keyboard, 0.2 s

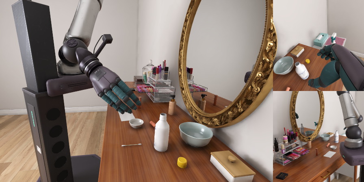R -15 134 402, 65 73 22, 34 -2 -94, 76, tips 15 1 124, 21 92 126, 4 92 125, -12 93 122, -27 93 108. Camera 328, 1 26 97, 100 -2 0

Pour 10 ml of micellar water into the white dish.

> d4 f11 w3 i2 e3 l6
